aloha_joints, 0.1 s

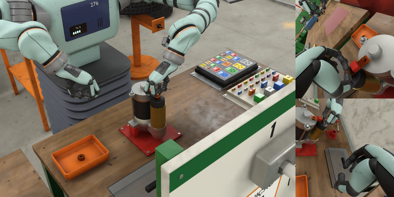R joints 117 90 -107 123 112 -47 26, 447 -218 252, 0 0 -100, 76 65 0, 6, tips 14 26 91, 15 52 91, 5 37 62. L joints 83 42 -66 90 121 -70 -6, 489 -3 185, 0 0 -100, -7 100 0, 0, tips 15 -30 91, 20 -46 92, 5 -37 56. Torso joints 278. Base. Camera 1133 -520 795, -64 48 -60, 62 79 -3
[1.457, 0.735, -1.150, 1.572, 2.117, -1.220, -0.113, 0.00, 0.015, -0.030, 0.091, 0.020, -0.046, 0.092, 0.005, -0.037, 0.056, 2.042, 1.570, -1.871, 2.149, 1.956, -0.816, 0.460, 0.07, 0.014, 0.026, 0.091, 0.015, 0.052, 0.091, 0.005, 0.037, 0.062, 0.278, 0.000, 0.000, 0.000]

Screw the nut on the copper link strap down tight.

[1.448, 0.669, -1.106, 1.445, 2.292, -1.386, -0.358, 0.00, 0.016, -0.040, 0.085, 0.017, -0.036, 0.086, 0.005, -0.037, 0.056, 2.042, 1.570, -1.871, 2.147, 1.958, -0.816, 0.458, 0.08, 0.014, 0.026, 0.091, 0.015, 0.052, 0.092, 0.005, 0.037, 0.061, 0.278, 0.000, 0.000, 0.000]
